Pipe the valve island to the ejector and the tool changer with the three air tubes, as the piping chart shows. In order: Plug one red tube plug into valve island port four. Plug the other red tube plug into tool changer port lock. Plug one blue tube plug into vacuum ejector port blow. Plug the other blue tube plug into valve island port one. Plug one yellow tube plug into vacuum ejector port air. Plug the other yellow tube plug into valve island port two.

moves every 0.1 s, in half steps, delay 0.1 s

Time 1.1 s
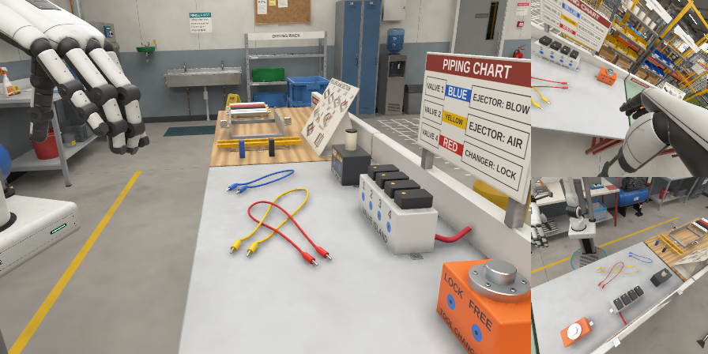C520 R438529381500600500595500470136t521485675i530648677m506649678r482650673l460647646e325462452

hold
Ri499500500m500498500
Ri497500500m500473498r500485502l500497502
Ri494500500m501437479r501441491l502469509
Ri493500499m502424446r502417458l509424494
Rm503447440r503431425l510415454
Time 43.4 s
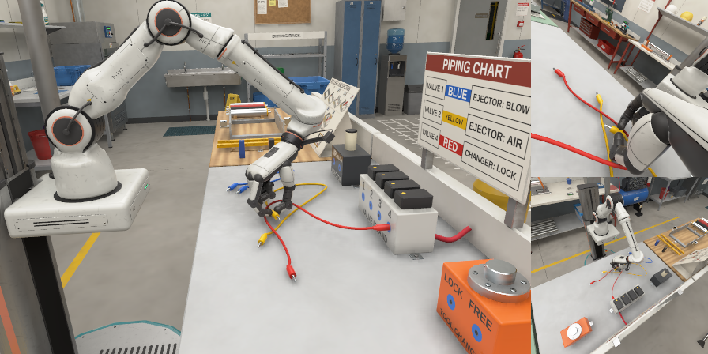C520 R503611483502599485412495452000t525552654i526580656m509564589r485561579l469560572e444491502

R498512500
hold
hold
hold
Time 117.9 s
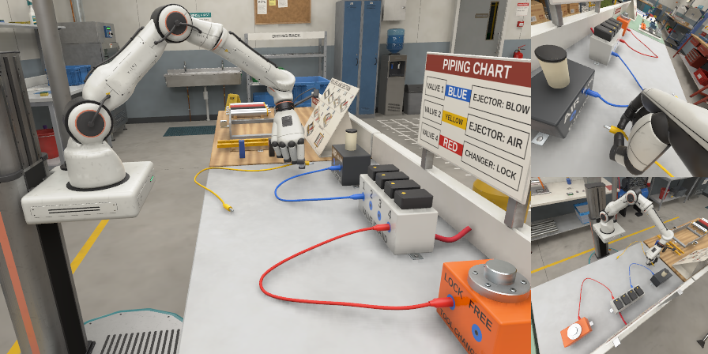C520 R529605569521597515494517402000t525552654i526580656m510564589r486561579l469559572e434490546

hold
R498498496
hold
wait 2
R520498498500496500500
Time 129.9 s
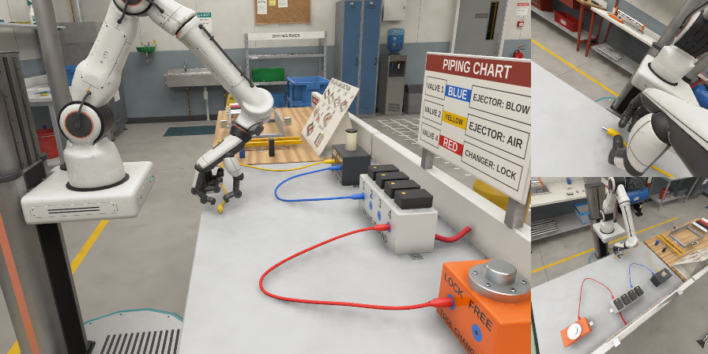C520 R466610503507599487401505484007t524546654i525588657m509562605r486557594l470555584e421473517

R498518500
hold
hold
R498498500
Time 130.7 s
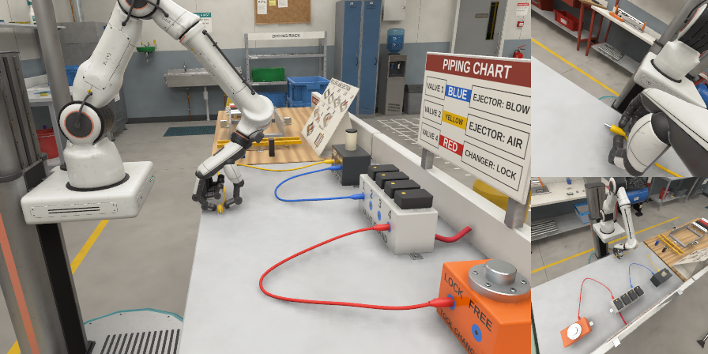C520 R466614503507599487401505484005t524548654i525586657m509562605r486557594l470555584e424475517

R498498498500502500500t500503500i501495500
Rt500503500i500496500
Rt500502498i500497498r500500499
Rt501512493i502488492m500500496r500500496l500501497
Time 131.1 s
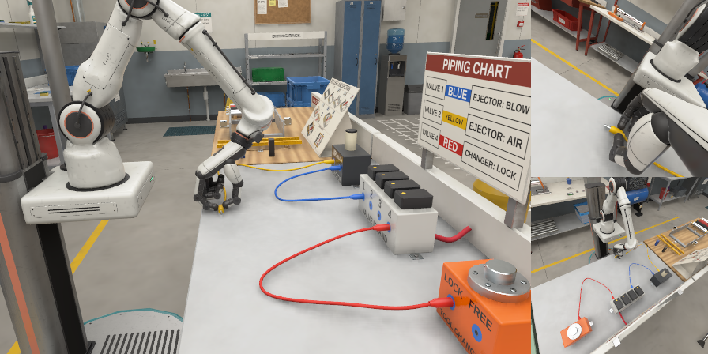C520 R466614503507599487401505485000t524551655i526582657m509562605r486557594l470555584e424475517

Rt503521488i504480487l501500496
Rt504523487i505478486m500500495r500500496l501501496
R498496500t503524487i504477486m500500495r500500496l501501496
R498492500t503524487i503477486r500500496
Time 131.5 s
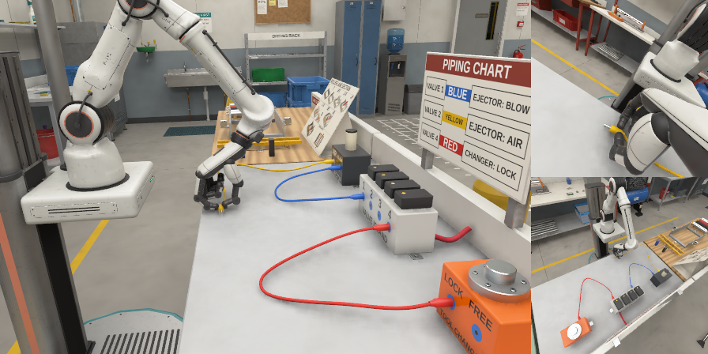C520 R466614503507599487401505485000t525552653i527580655m509562600r486557589l470556580e424475517

R500486500m500500496r500501496l500501497
R500480500m500500496r500501496l500501497
R498474500
R498470500m500500496r499501496l500501497
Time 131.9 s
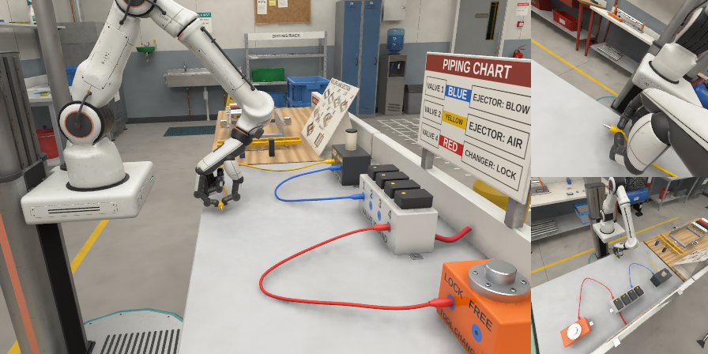C520 R467611503507599487401505485000t525552654i527580656m509562594r486558584l470558576e422474517

R498474498m500500496l500501497
R498480498
R498490500m500502498r500502498l500501499
hold
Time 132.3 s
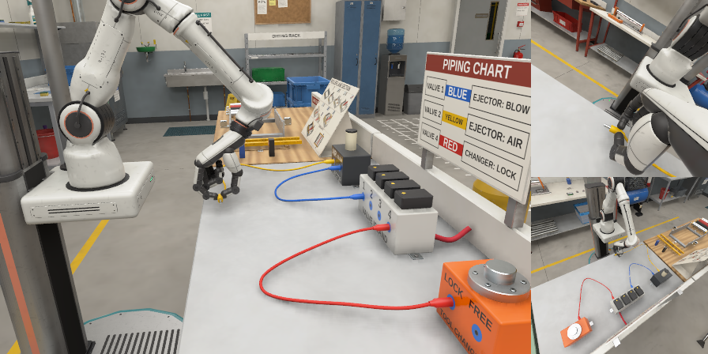C520 R466606503507599487401505485000t525552654i527580656m509562590r486558581l469559573e418472516

hold
hold
R507490493500492498500
R516480488500484498500
R526474481500478498500
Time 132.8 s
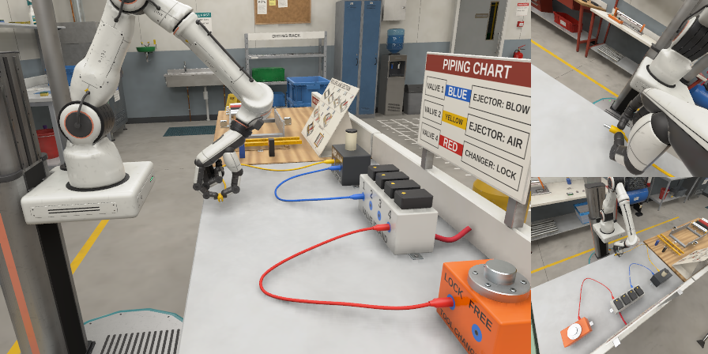C520 R467605503508599487402505483000t525552654i527580656m509564589r486560580l469560572e418471517

R537476474500474498500
R546478469498468498500
R552480466498464496500
R554482466498464496500
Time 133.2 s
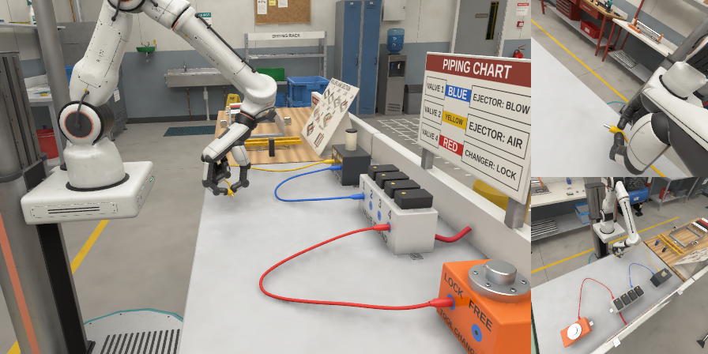C520 R475600497511599489407507464000t525552654i527580656m509564589r486560580l469560572e417471516

R556484466500464496500
R558488469500466496500
R558490469498466496500
R560492469498464496500
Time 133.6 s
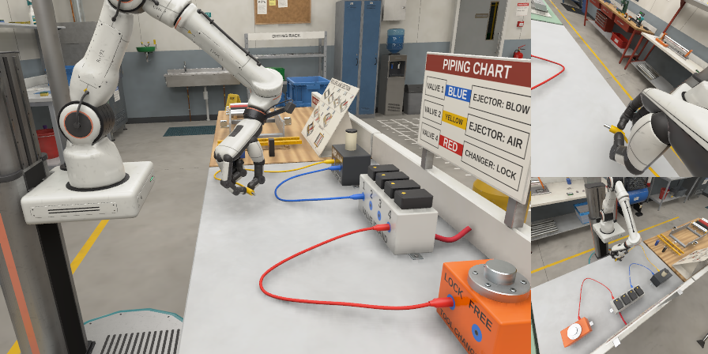C520 R488597491516599494420509440000t525552654i527580656m509564589r486560580l469560572e417471515

R560494471501464494500
R562494471501464494500
R560496471501464494500
R562498471503464494500
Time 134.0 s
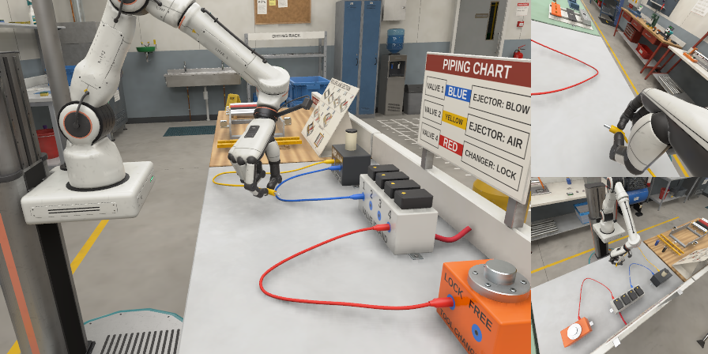C520 R501596485519598499439511421000t525552654i527580656m509564589r486560580l469560572e420472514

R562500473502464496500
R562502473500464496500
R561506477501464494500
R563508477503464494500
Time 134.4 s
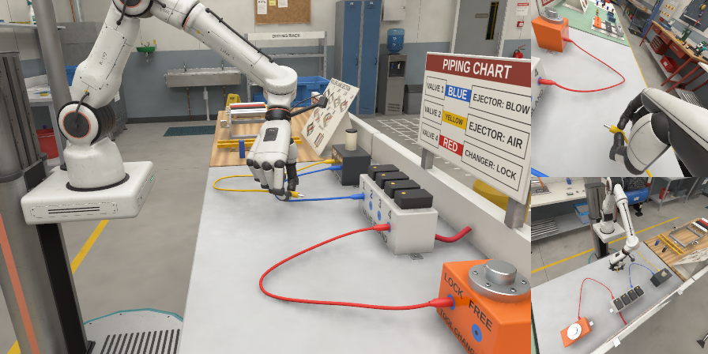C520 R515596479520598506463513408000t525552654i527580656m509564589r486560580l469560572e423474512

R561510481502466496500
R556514487502468496500
R550516490502472496500
R539518493502476496500
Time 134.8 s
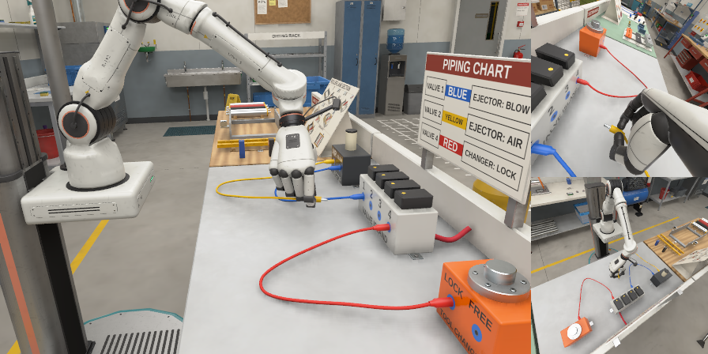C520 R529599476519597513488516402000t525552654i527580656m509564589r486560580l469560572e428478509

R531518496502480496500
R520516498502484496500
R510514499500488496500
R502508500
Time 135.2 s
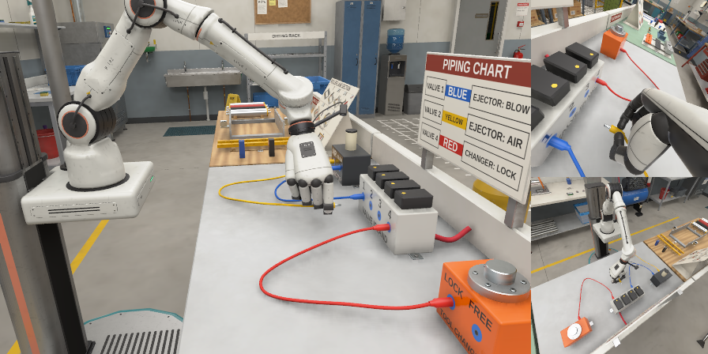C520 R536603475517597518503518402000t525552654i527580656m509564589r486560580l469560572e432481507

R500502502
hold
hold
hold
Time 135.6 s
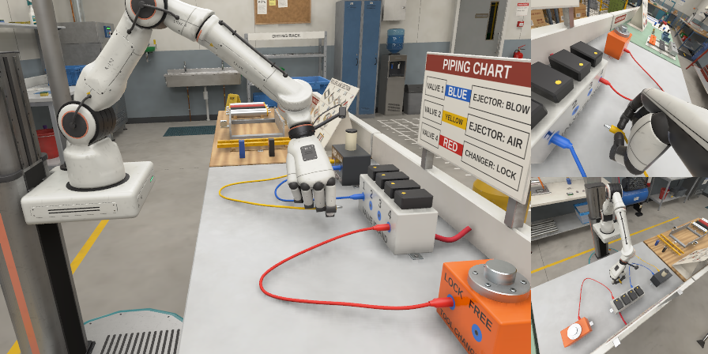C520 R537604475518597518506517402000t525552654i527580656m509564589r486560580l469560572e432481507

hold
R512498501
R530498502500498500500
R540498503
R542500503500498500500
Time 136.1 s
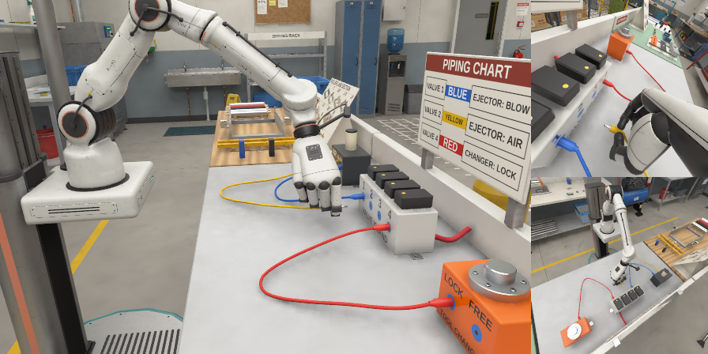C520 R541604475518597518507517402000t525552654i527580656m509564589r486560580l469560572e434483507

R542498503500498498500
R540498503
R534498502
R526498501
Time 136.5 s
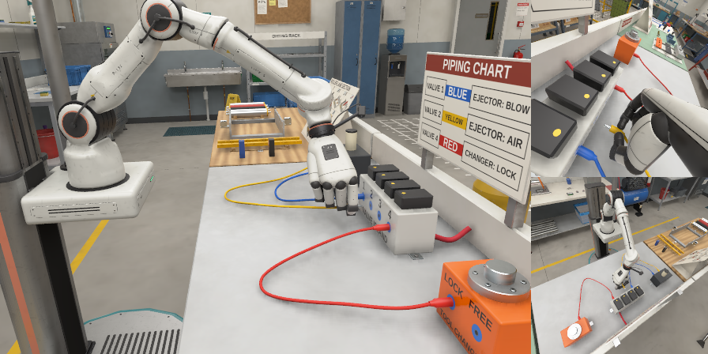C520 R550604476518597519507518402000t525552654i527580656m509564589r486560580l469560572e440488507

R516496502
R510498501
R508498501
R506498501t504524487r499501499
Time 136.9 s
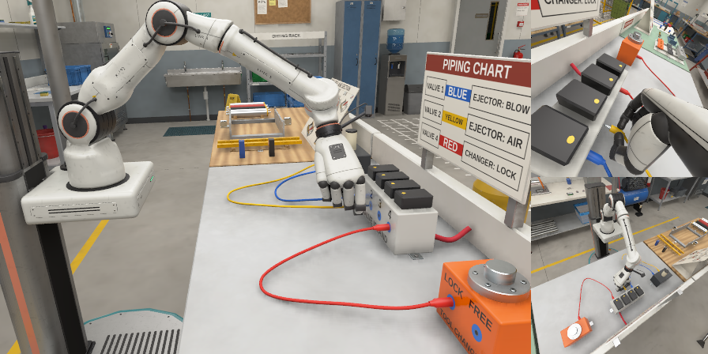C520 R554604476518597519507517402000t525552654i527580656m509564589r486560580l469560572e443491507

R506498501
R504498500
hold
hold
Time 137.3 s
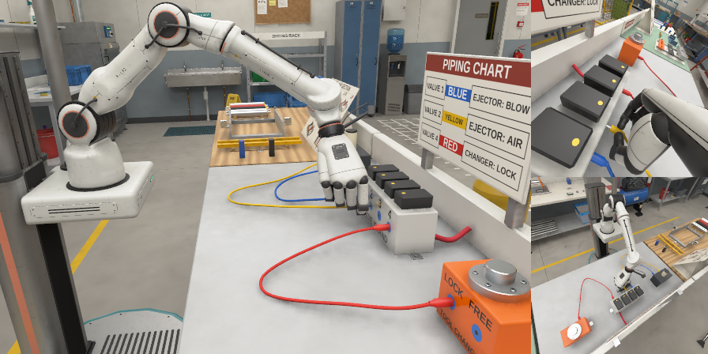C520 R556604477518597519508517402000t525553654i527580656m509564589r485561579l469560572e444492507

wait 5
R502496502
R508496503
R511496505
R515494506
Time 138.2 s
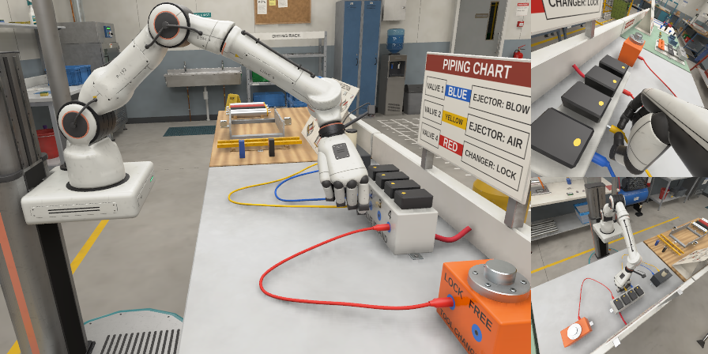C520 R556604477518597519507517402000t525553654i527580656m509564589r485561579l469560572e444492507

R517494506
R515496508
R517494508
R519492510
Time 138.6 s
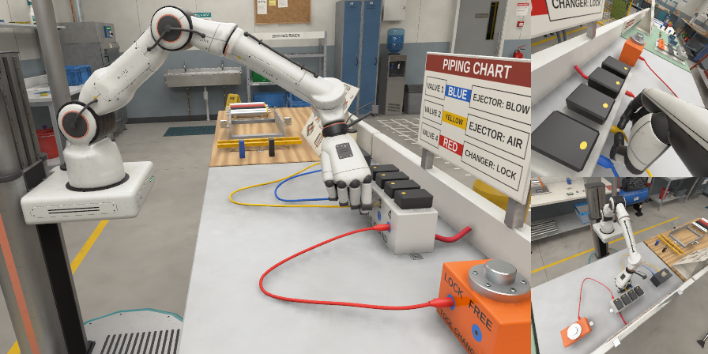C520 R558604477518597519507518402000t524553654i526581656m509564589r485561579l469560572e446494507

R521492511
R523492511
R523492513
R521490513
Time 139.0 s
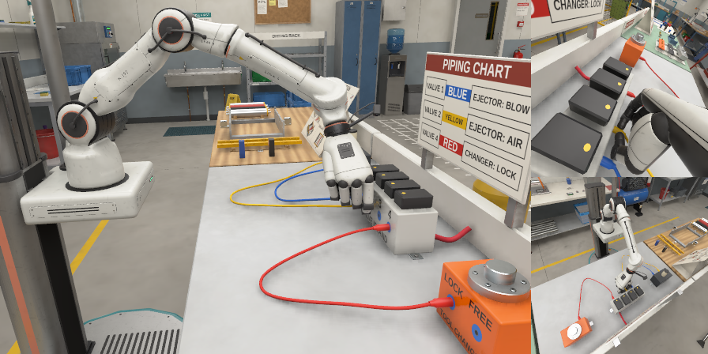C520 R559604477518597519506518402000t523554654i526581656m509564589r485561579l469560572e446495507

hold
R517492512
R509494505
R502496500
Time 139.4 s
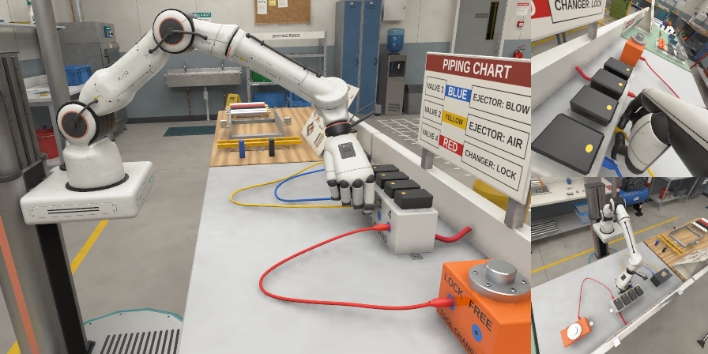C520 R560604477518597519506518402000t523554654i526582656m509564589r485561579l469560572e447496507

R502498500
hold
hold
R500496502
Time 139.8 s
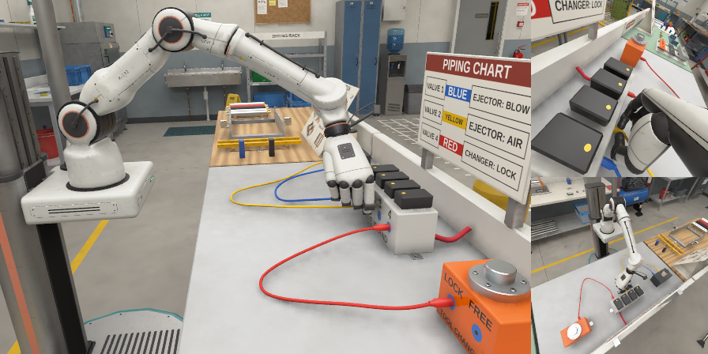C520 R559604477518596519507518402000t523554654i526581656m509564589r485561579l469560572e446495507

R498496502
hold
R498496502
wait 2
R496498502t504523486
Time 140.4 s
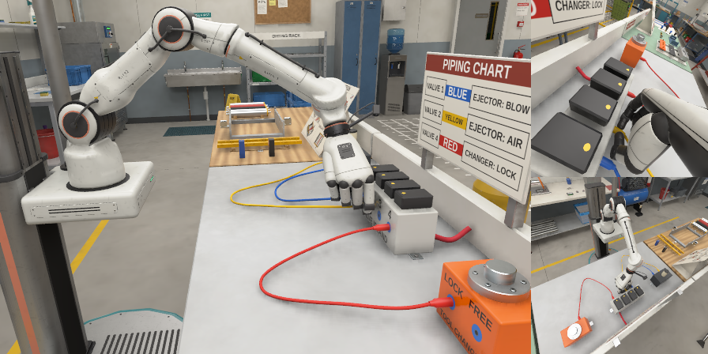C520 R559604477518597519508518402000t524554654i527581656m509564589r485561579l469560572e446494507

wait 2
R498496502t502512494i502487493
Rt500500501i500499500
Rt500499500i500501500
Rt500498500i500502500
R500500500t500498499i500502499
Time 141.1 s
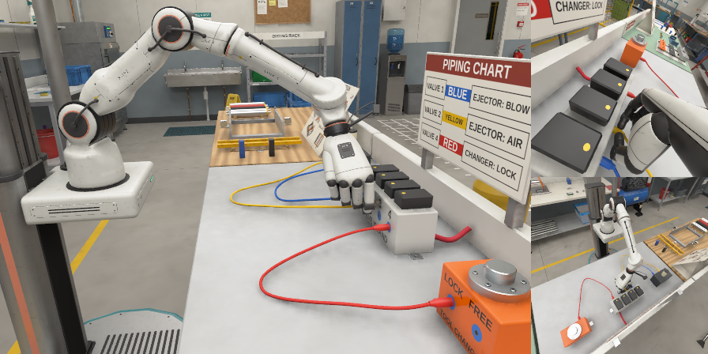C520 R559603477518597519508517402000t524552655i526582657m509564589r485561579l469560572e446494507

Rt500497499i500502499
Rt500492500i498508500m500498506r500500504l501497503
R496494500t500487500i498513500m500497510r500498505l500498504
R492480499t499483503i497516501m500498511r500497510l501497508
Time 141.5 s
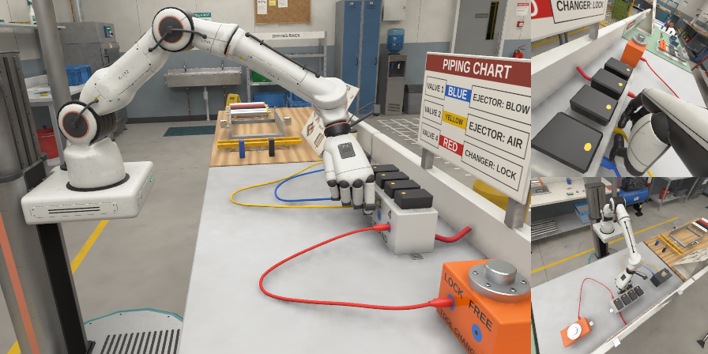C520 R559604477518597519508518402005t524548654i526586656m509564591r485560580l469559573e446495507

R486462498i498511502m500500508l501499505
R470450498m500500506r500500505
R452446496r500500503l501500502
R434444494t500499500r500500503l501500502
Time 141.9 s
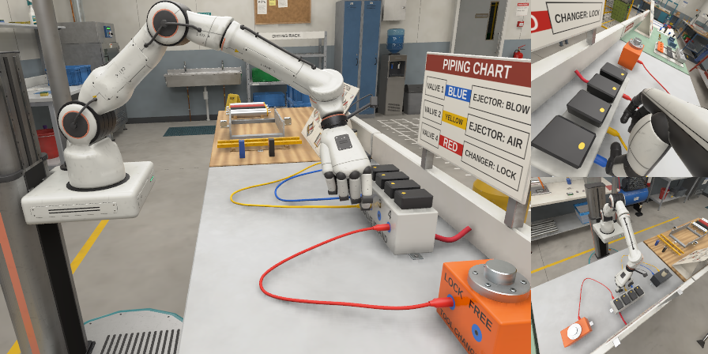C520 R556597477518597519508517402029t523532657i523602658m509562603r485558590l469556580e442490507

R424444493l500500502
R418444494r500500502l500500503
R416446494
R416448494
